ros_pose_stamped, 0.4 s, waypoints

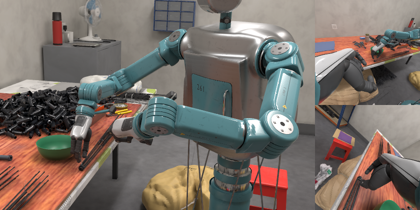R 559 -174 50, -1 -1 -100, 78 63 -1, 12, tips 16 28 124, 15 66 125, 6 43 74. L 531 102 193, -52 -48 -71, -65 76 -3, 24, tips 16 -20 107, 16 -75 108, 6 -43 74. Camera 1037 902 553, -57 -78 -26, -81 58 4
right_pose: {position: {x: 0.5593, y: -0.1737, z: 0.0502}, orientation: {x: -0.431, y: -0.902, z: 0.004, w: 0.001}}
right_gripper: {position: 0.0120}
right_thumb: {thumb_x: 0.0157, thumb_y: 0.0277, thumb_z: 0.1241}
right_index: {index_x: 0.0150, index_y: 0.0660, index_z: 0.1250}
right_middle: {middle_x: 0.0063, middle_y: 0.0434, middle_z: 0.0739}
left_pose: {position: {x: 0.5314, y: 0.1019, z: 0.1930}, orientation: {x: 0.315, y: -0.870, z: 0.147, w: 0.350}}
left_gripper: {position: 0.0244}
left_thumb: {thumb_x: 0.0164, thumb_y: -0.0195, thumb_z: 0.1067}
left_index: {index_x: 0.0164, index_y: -0.0746, index_z: 0.1076}
left_middle: {middle_x: 0.0063, middle_y: -0.0434, middle_z: 0.0739}

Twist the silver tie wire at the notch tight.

right_pose: {position: {x: 0.5600, y: -0.1745, z: 0.0505}, orientation: {x: -0.711, y: -0.703, z: 0.001, w: 0.001}}
right_gripper: {position: 0.0119}
right_thumb: {thumb_x: 0.0155, thumb_y: 0.0271, thumb_z: 0.1241}
right_index: {index_x: 0.0151, index_y: 0.0664, index_z: 0.1251}
right_middle: {middle_x: 0.0062, middle_y: 0.0436, middle_z: 0.0742}
left_pose: {position: {x: 0.5316, y: 0.1021, z: 0.1929}, orientation: {x: 0.315, y: -0.870, z: 0.146, w: 0.350}}
left_gripper: {position: 0.0249}
left_thumb: {thumb_x: 0.0163, thumb_y: -0.0195, thumb_z: 0.1067}
left_index: {index_x: 0.0161, index_y: -0.0741, index_z: 0.1075}
left_middle: {middle_x: 0.0063, middle_y: -0.0434, middle_z: 0.0740}
